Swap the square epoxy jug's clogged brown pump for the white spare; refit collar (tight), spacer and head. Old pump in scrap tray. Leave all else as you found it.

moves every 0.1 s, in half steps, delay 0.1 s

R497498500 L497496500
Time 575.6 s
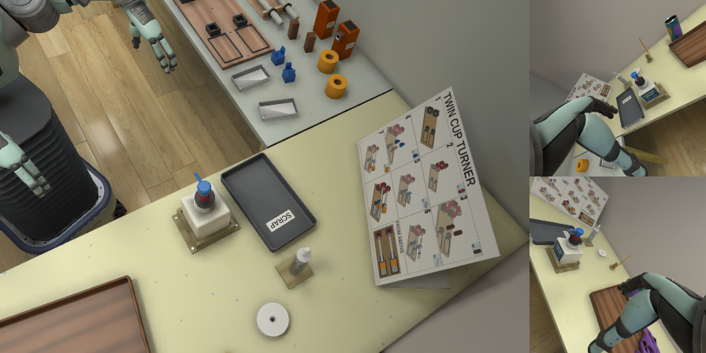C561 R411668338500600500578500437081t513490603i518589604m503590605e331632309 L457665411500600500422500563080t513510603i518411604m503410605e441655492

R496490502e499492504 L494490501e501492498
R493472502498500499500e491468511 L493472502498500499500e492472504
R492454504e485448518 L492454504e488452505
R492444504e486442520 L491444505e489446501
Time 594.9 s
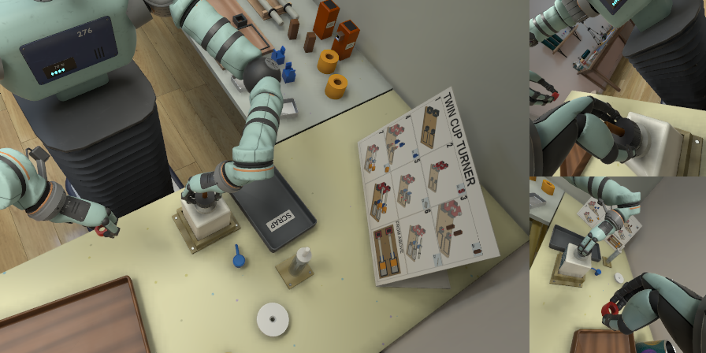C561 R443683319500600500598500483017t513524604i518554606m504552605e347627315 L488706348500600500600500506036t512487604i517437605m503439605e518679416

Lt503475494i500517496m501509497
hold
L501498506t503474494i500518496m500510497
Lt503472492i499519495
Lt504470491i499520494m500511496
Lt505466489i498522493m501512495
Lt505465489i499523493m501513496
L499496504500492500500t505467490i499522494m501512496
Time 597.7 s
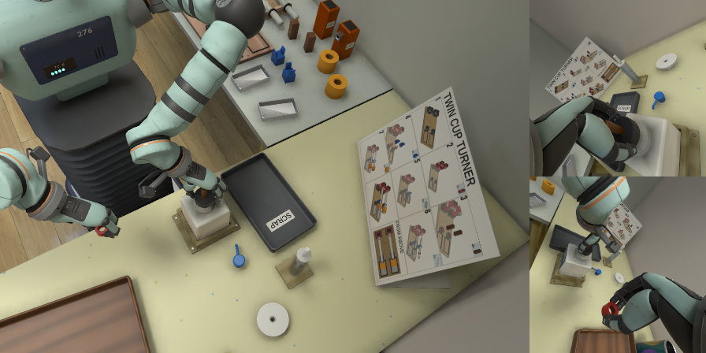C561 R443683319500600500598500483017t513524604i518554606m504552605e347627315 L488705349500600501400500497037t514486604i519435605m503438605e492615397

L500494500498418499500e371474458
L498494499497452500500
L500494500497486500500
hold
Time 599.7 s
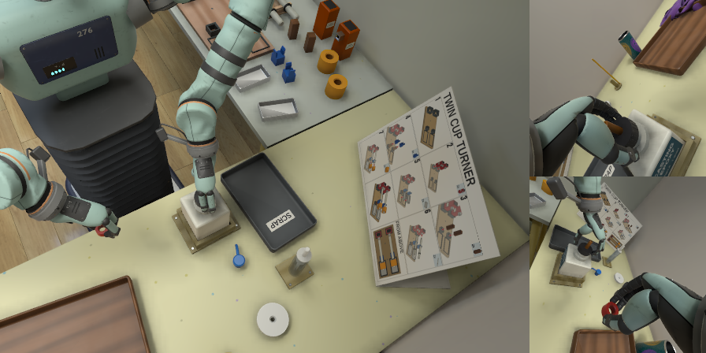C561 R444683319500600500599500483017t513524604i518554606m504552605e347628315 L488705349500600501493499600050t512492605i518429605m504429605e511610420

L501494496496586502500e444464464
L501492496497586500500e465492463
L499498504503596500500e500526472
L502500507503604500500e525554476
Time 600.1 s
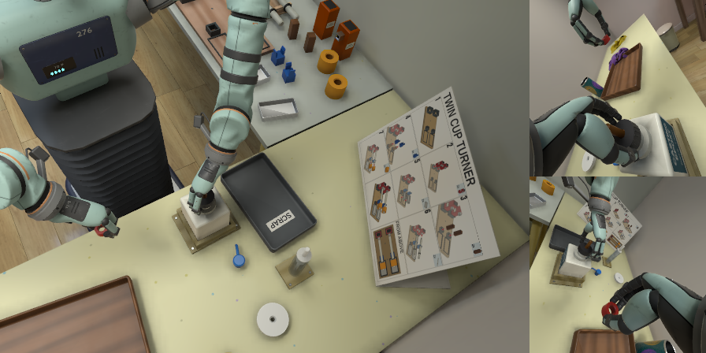C561 R443683319501600500598499483017t513524604i518554606m504552605e347628315 L488705347500600499559501581050t512492605i518429605m504429605e505608414

L503500505500608500500e535572477
L502500504500610500500e532584472
L502498504501608498500
L502498504501608498500
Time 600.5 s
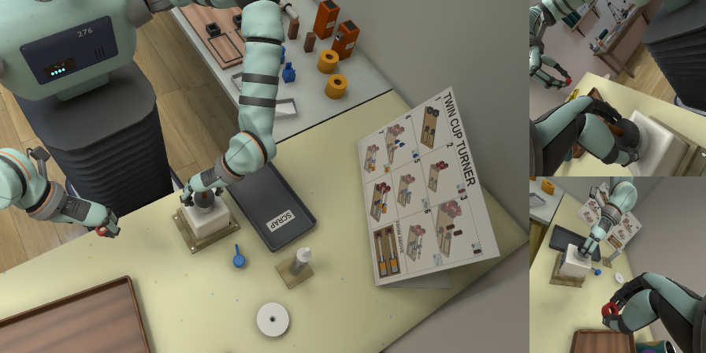C561 R444683319500600500598500483017t513524604i518554606m504552605e347628315 L489705348500600499599500512050t512492605i518429605m504429605e510623408

L497496503501610498500
L495498503501610498500e449544436
L495498503501610498500
L497498503501608498500
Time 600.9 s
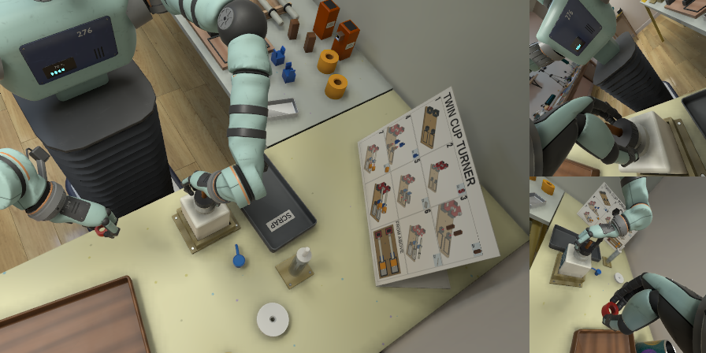C561 R443683319500600500598500483017t513524604i518554606m504552605e347628315 L489705348500600499576499435050t512492605i518429605m504429605e500631395

L497496503501608498500e440506460
L496496505501610498500
L499496504501610498500
L499496504501612498500
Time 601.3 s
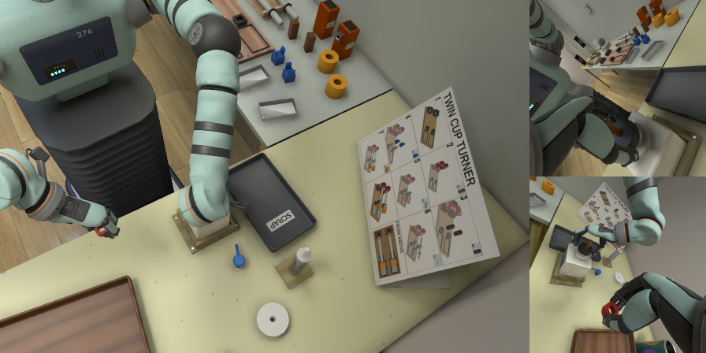C561 R443683319500600500599500483017t513524604i518554606m504552605e347628315 L488705348500600500504500400050t512492605i518429605m504429605e489628389

L499498504500610500500
L499498504500610500500
L501496506498610499500
L499496504498608499500
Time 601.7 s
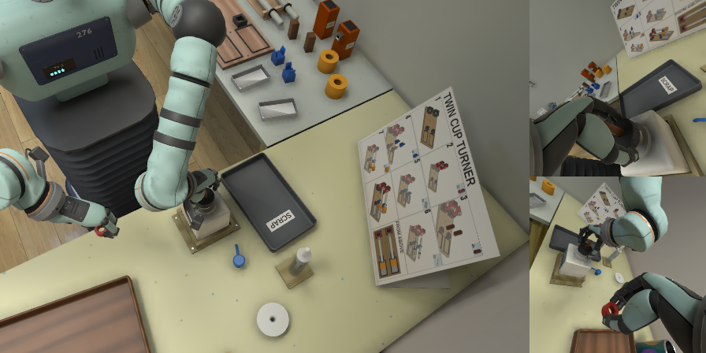C561 R443683319501600500599500483017t513524604i518554606m504552605e347628315 L488705348500600500427500431050t512492605i518429605m504429605e485618392

L500496503500606500500
L500498503500608500500
L500498503500608500500
L500496503500606500500
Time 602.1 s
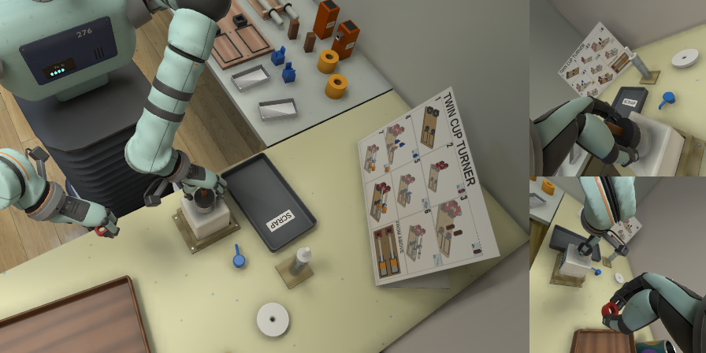C561 R443683319501600500599499483017t513524604i518554606m504552605e347628315 L488705348500600500400500508050t512492605i518429605m504429605e489609400

L500496503500606500500
L502498504499608502500
L502498504499608502500e584514565
L500498503499608502500e593532570
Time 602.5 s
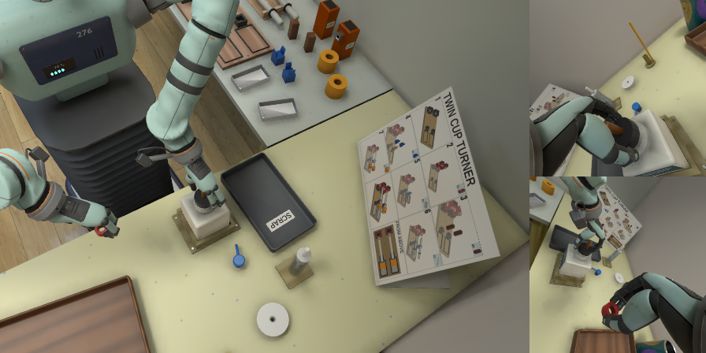C561 R443683319501600500599499483017t513524604i518554606m504552605e347628315 L488705348500600500438500579050t512492605i518429605m504429605e502607412

L503498503500608500500
L504498501500608500500
L501498498499608502500
L499494494497608503500e457482461
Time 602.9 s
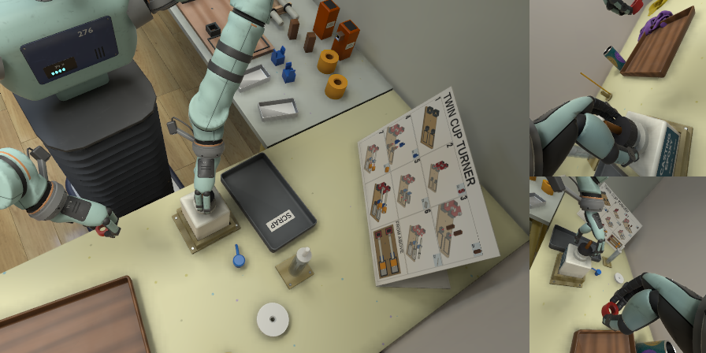C561 R444683319500600500598500483017t513524604i518554606m504552605e347628315 L488706349501600500517499599050t512492605i518429605m504429605e507607418

L500492497499608502500
L502500507503608500500e498536462
L502500504502608501500
L503498503502608501500
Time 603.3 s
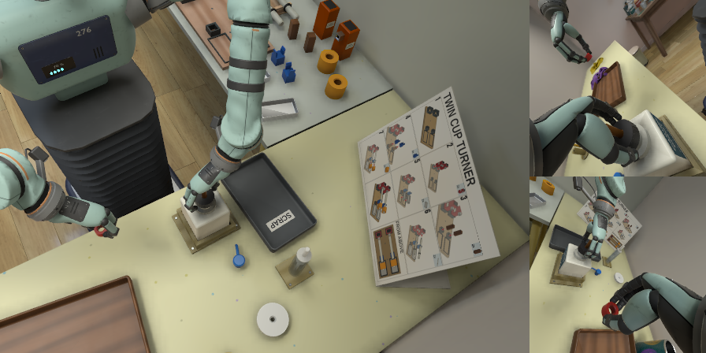C561 R443683319501600500598499483017t513524604i518554606m504552605e347628315 L488705348500600499584500555050t512492605i518429605m504429605e504612410

L500496503500608500500
L497496503500610500500
L497496503501610498500
L497498503501590498500
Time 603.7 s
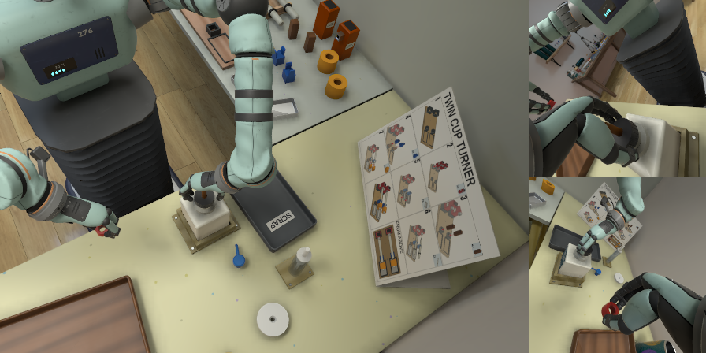C561 R443683319500600500598500483017t513524604i518554606m504552605e347628315 L489705348500600500597500475050t512492605i518429605m504429605e501623399

L497498503500548500500
L497498503500514500500
L499498504
hold
